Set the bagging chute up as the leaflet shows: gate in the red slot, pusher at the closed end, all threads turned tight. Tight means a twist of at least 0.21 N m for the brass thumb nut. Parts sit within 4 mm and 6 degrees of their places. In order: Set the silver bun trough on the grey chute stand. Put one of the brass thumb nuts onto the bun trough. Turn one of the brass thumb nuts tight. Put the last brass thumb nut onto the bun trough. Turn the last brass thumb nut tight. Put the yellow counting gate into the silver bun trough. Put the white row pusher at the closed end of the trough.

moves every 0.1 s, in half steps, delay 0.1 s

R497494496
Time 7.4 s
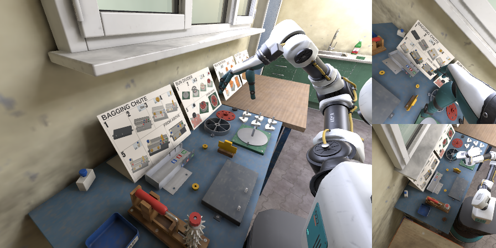C533 R548565394500600500409500541096t515488623i521606624m504606625r487607622l472604602e638561389

R497490496e498502503
R500482496e503490499
R500472496e508472493
R500462496502500501500e513454489
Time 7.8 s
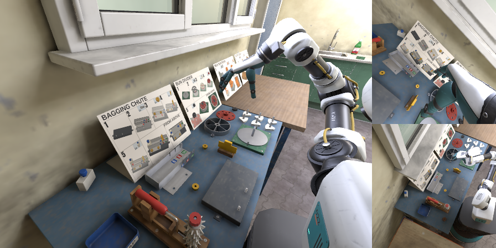C533 R549562394500600500409500541096t515488623i521606624m504606625r487607622l472604602e639557388

R498452495e520434481
R498446495e523414471
R497440496e525396459
R496444495e518410469
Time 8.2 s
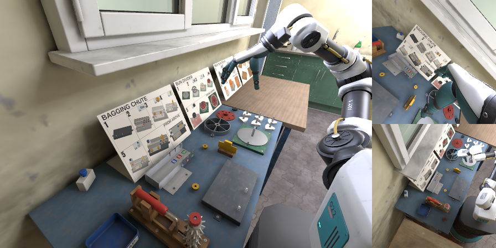C533 R549554394500600500409500541096t515488623i521606624m504606625r487607622l472604602e644544383

R496446495e510430483
R497448498e506438490
R497454498e504450497
R497454498e503452499
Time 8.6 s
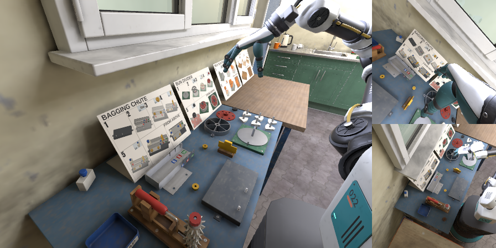C533 R549543394500600500409500541096t515488623i521606624m504606625r487607622l472604602e647524376

R495452497e504448497
R497450498e503444495
R495454497e503454499
R495454497e503454499
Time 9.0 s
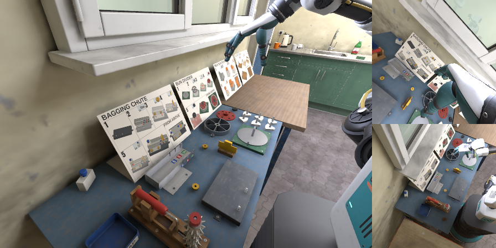C533 R549534394499600500409499541096t515488623i521606624m504606625r487607622l472604602e648510373

R497452498e502450497
R497454498e501454498
R495458497e502462505
R495458497e502462505
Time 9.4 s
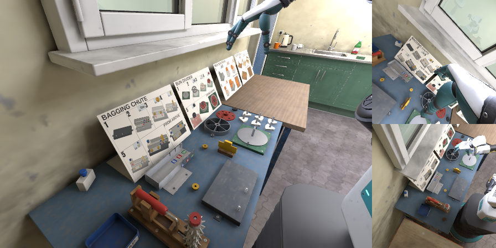C533 R549525394499600500409499541096t515488623i521606624m504606625r487607622l472604602e649498371

R497454498e501458503
R497456498e501458503
R495460497e500466509
R495460497e500466509
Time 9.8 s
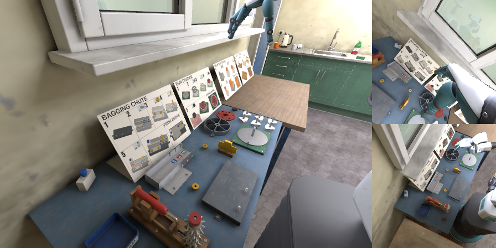C533 R549515393499600500409499541096t515488623i521606624m504606625r487607622l472604602e649485370

R496458500e499462506
R496460500e500468509
R495460497500500500500e501466507
R495460497e500468509
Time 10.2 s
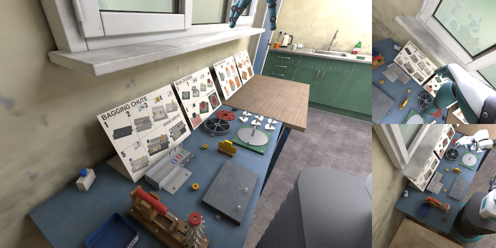C533 R549508394499600500409499541096t515488623i521606624m504606625r487607622l472604602e649476369

R497462498e500476516
R497470498e501494528
R495480497e500500525
Re498504515
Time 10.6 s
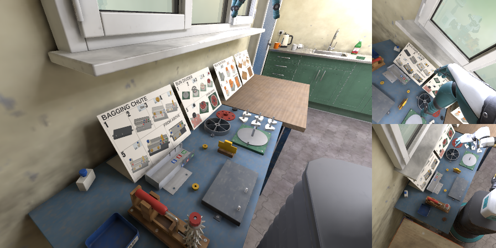C533 R548501394499600500409499542096t515488623i521606624m504606625r487607622l472604602e649471372

hold
hold
hold
hold
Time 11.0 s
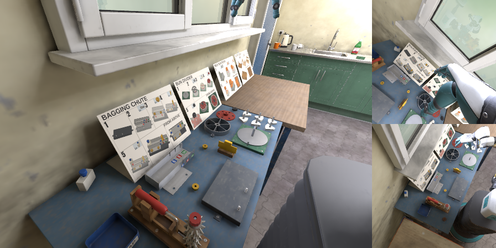C533 R548502394500600500409500541096t515488623i521606624m504606625r487607622l472604602e649471372

hold
R497496501
R494500503
R492506507499500497500
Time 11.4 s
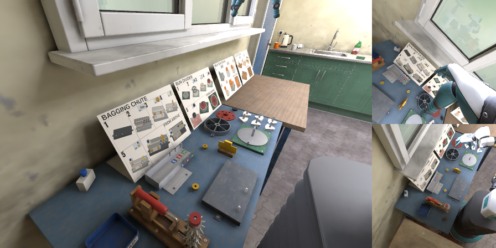C533 R548502394499600500409499541096t515488623i521606624m504606625r487607622l472604602e649472372

R490514510
R485522515502502497500
R483528518
R481534522503502495500
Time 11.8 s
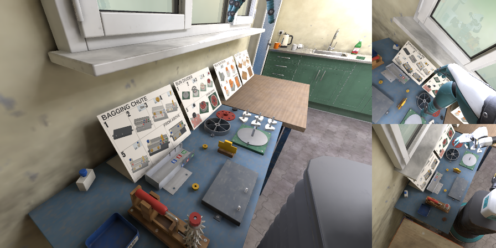C533 R546507397502600500409501542096t515488623i521606624m504606625r487607622l472604602e646477378

R479542525
R476548526504504497500
R476554526504504497500
R476558526504506497500
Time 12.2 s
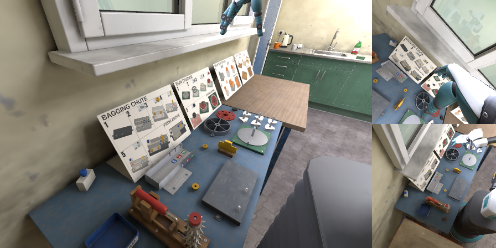C533 R543516403504600502410502544096t515488623i521606624m504606625r487607622l472604602e643485384

R475564525504508497500
R474570522504510500500
R475572520504512500500
R476574519502512501500
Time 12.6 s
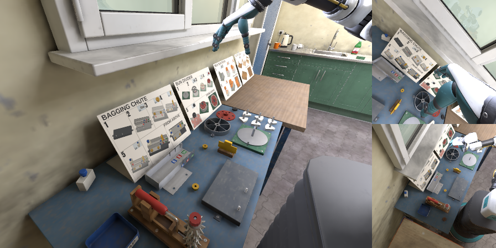C533 R539531408504600503413502549096t515488623i521606624m504606625r487607622l472604602e636503392

R481576514502514501500e474606510
R483576509503518504500e470624504
R487578507503520504500e477614492
R492578502501522503500e481608485
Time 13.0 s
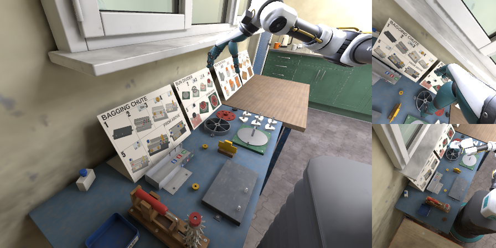C533 R535548412503600504420500560096t515488623i521606624m504606625r487607622l472604602e631524394

R497574498501522503500e483602477
R501574494501524503500
R506572490499524502500
R510566487498524503500
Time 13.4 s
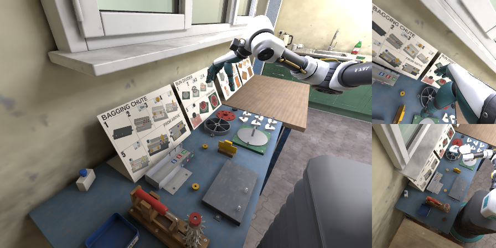C533 R535565412501600503431499572096t515488623i521606624m504606625r487607622l472604602e627546389

R512560486499524502500
R514554483499524502500
R515550481497522501500
R516544484498520499500
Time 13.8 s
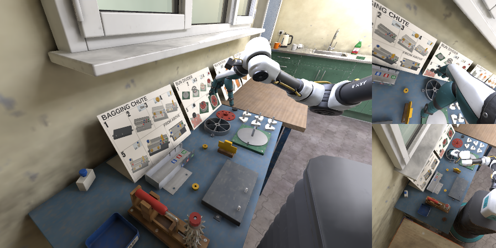C533 R539578409500600501445499583096t515488623i521606624m504606625r487607622l472604602e625563380

R514536483498518499500
R513530484500516500500
R512522486500514500500
R509518489498510499500
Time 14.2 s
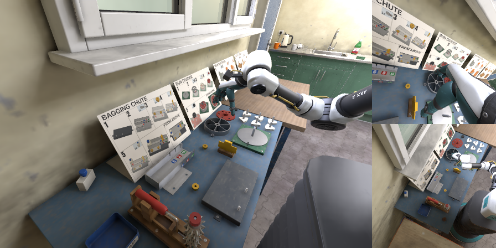C533 R543587406500600500457500590096t515488623i521606624m504606625r487607622l472604602e625574370

R505510491498506499500
R500504496500504500500
hold
hold
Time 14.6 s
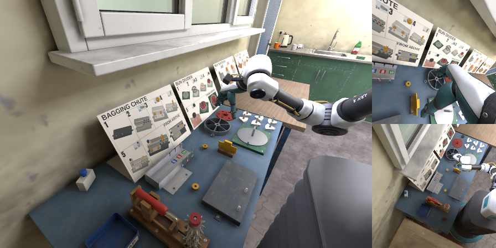C533 R544588405500600500460500592096t515488623i521606624m504606625r487607622l472604602e625576368

R497496496
hold
B499500503
B494500512
B486499526
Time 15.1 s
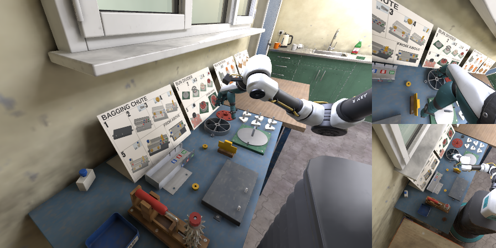C533 R543588405500600500459500591096t515488623i521606624m504606625r487607622l472604602e624576368

B478499539
B472499551
R505494496 B466498562
B463497568
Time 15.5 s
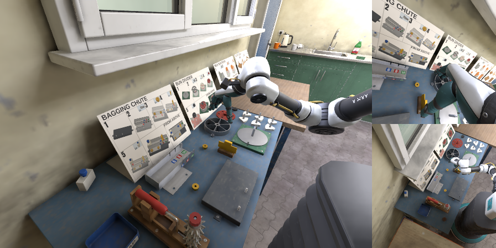C533 R536588394500600500448500585096t515488623i521606624m504606625r487607622l472604602e622576369

B461497573
B461497573
B462497570
B466497564
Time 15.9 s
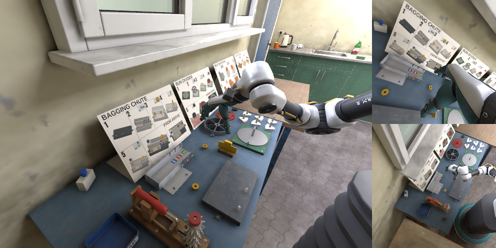C533 R527588374500600500430500572096t515488623i521606624m504606625r487607622l472604602e617576369

B469498557
B475498546
B482499533
B490500518
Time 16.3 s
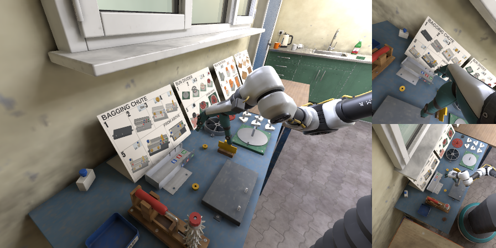C533 R524588359500600500419500559096t515488623i521606624m504606625r487607622l472604602e612576367

hold
hold
hold
hold
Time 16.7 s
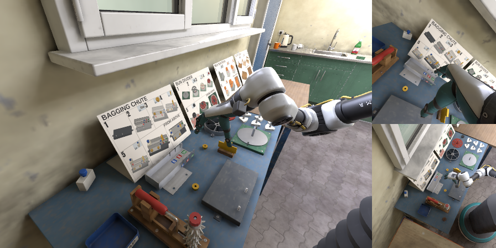C533 R523588357500600500419500558096t515488623i521606624m504606625r487607622l472604602e612576367

hold
R483514506
R463536516
R445552524
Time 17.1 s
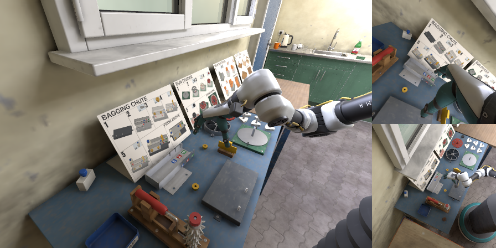C533 R521591359500600500419500558096t515488623i521606624m504606625r487607622l472604602e611577366

R435560530
R432564531
R434566532
R433566534502502501500
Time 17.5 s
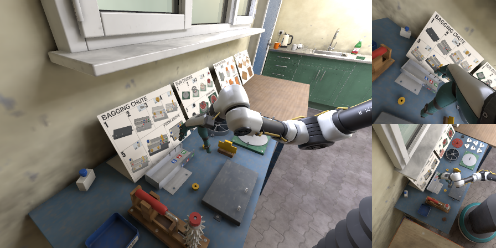C533 R508604365501600499419501558096t515488623i521606624m504606625r487607622l472604602e605582357

R433566534
R434564532
R439560532
R449550526
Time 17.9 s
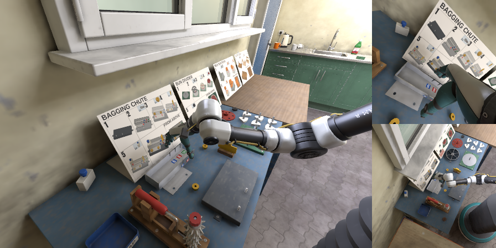C533 R494618372501600499419501559096t515488623i521606624m504606625r487607622l472604602e594583348

R461536520
R478520511
R491506504
R497500501
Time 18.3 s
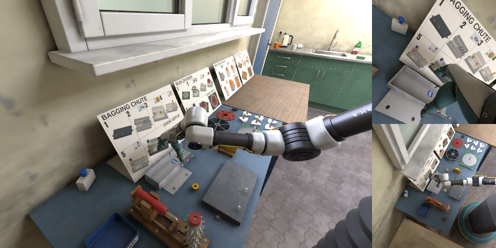C533 R486626376501600500419501559096t515488623i521606624m504606625r487607622l472604602e585581344

hold
hold
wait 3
R505492496
hold
